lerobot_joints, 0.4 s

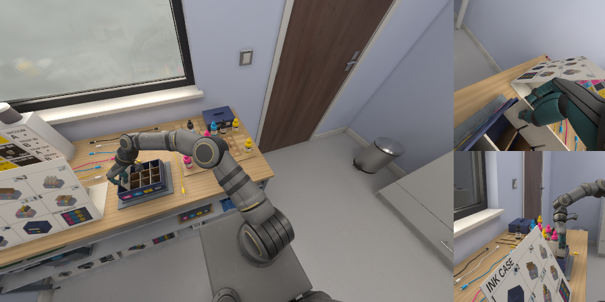R joints -14 62 50 60 -9 48 -59, 442 445 130, -2 7 -100, -14 99 7, 0, tips 13 34 105, 21 46 105, 5 43 105. Torso joints 544. Base. Camera 12 134 711, 59 -21 -78, -33 -94 0
{"j1.pos": -13.9, "j2.pos": 62.3, "j3.pos": 49.9, "j4.pos": 60.1, "j5.pos": -8.8, "j6.pos": 47.6, "j7.pos": -58.7, "grip.pos": 0, "thumb_x.pos": 13.3, "thumb_y.pos": 33.6, "thumb_z.pos": 104.6, "index_x.pos": 20.6, "index_y.pos": 45.8, "index_z.pos": 105.2, "middle_x.pos": 5.2, "middle_y.pos": 43.5, "middle_z.pos": 105.3, "t1.pos": 544.3, "forward.pos": 0.0, "left.pos": 0.0, "turn_left.pos": 0.0}

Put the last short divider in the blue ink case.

{"j1.pos": -14.7, "j2.pos": 65.5, "j3.pos": 50.0, "j4.pos": 56.3, "j5.pos": -8.0, "j6.pos": 50.1, "j7.pos": -59.4, "grip.pos": 0, "thumb_x.pos": 11.4, "thumb_y.pos": 44.6, "thumb_z.pos": 100.6, "index_x.pos": 19.4, "index_y.pos": 41.2, "index_z.pos": 103.5, "middle_x.pos": 4.3, "middle_y.pos": 36.6, "middle_z.pos": 101.6, "t1.pos": 544.3, "forward.pos": 0.0, "left.pos": 0.2, "turn_left.pos": 0.0}
